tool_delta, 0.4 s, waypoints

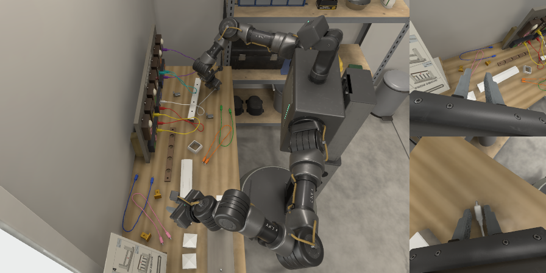R 65 1305 1317, 30 88 36, 76 0 -65, 26. L -105 925 391, -57 71 41, 58 0 81, 26. Base. Camera 2101, 0 81 59, 100 0 0

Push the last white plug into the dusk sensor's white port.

R501502496501500498500 L500500500 B500500500
